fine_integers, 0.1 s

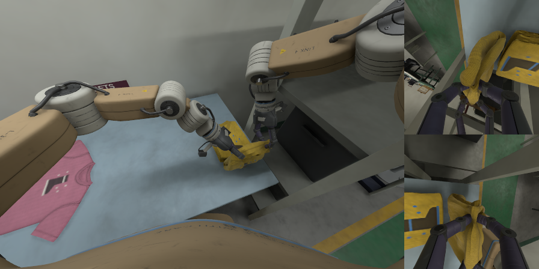R 384 -237 193, -31 -23 -92, -87 -33 37, 5, tips 0 -6 144, 0 15 145. L 341 -136 192, -6 -68 -73, 87 33 -37, 5, tips 0 14 144, 0 -8 144. Base. Head 0 52. Camera 95 -2 621, 61 0 -79, 0 -100 0
38412,-23731,19264,22862,-15505,-1865,459,0,-604,14391,0,1515,14461,34095,-13607,19233,13628,22789,-9455,547,0,1445,14412,0,-762,14368,0,0,0,15,9076

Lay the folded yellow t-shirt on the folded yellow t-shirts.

38484,-23846,19262,22882,-15493,-1894,0,0,1426,13208,0,-1561,12799,34132,-13712,19231,13634,22814,-9444,0,0,-571,13377,0,2079,12630,994,-1154,-35,8,9076
